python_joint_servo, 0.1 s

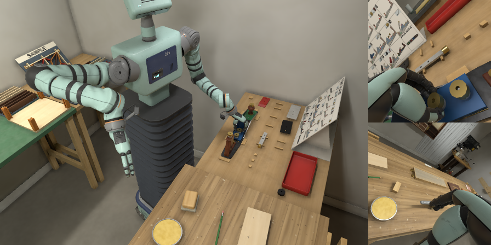R joints 30 114 -28 118 -122 73 -136, 396 -467 420, 0 0 -100, 87 -50 0, 81, tips 13 -10 103, 18 89 104, 3 90 105. L joints -9 21 -19 111 13 -87 82, 345 279 42, 0 -2 -100, -85 -53 1, 24, tips 13 -21 105, 20 -57 105, 5 -57 105. Torso joints 432. Base. Camera 972 -768 1081, -55 54 -63, 72 69 -5
right.servo_j([0.524, 1.983, -0.485, 2.056, -2.124, 1.278, -2.382])
right.gripper.move(0.081)
right.move_thumb(0.013, -0.010, 0.103)
right.move_index(0.018, 0.089, 0.104)
right.move_middle(0.003, 0.090, 0.105)
left.servo_j([-0.160, 0.366, -0.324, 1.946, 0.228, -1.527, 1.439])
left.gripper.move(0.024)
left.move_thumb(0.013, -0.021, 0.105)
left.move_index(0.020, -0.057, 0.105)
left.move_middle(0.005, -0.057, 0.105)
torso.move(0.432)
base.move(0.000, 0.000, 0.000)

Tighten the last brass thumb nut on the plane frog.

right.servo_j([0.525, 1.983, -0.483, 2.059, -2.126, 1.282, -2.380])
left.servo_j([-0.163, 0.345, -0.325, 1.944, 0.188, -1.539, 1.461])
left.gripper.move(0.016)
left.move_thumb(0.013, -0.026, 0.105)
left.move_index(0.020, -0.052, 0.105)
left.move_middle(0.005, -0.053, 0.105)
